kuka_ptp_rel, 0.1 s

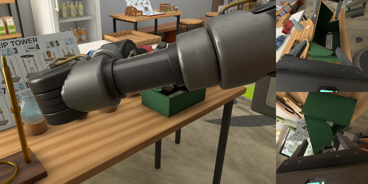R joints 67 56 -80 117 -30 2 35, 515 -138 140, 28 81 -51, -86 -2 -51, 98. L joints 67 43 -78 116 -33 -9 39, 517 47 140, 27 -82 -51, -86 3 -51, 98. Torso joints 684. Base. Camera -74 674 476, 68 -60 -42, -66 -75 -1

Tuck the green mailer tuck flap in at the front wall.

L: PTP_REL {A1 -0.24, A2 0.19, A3 0.10, A4 0.22, A5 0.20, A6 -0.15, A7 0.42}
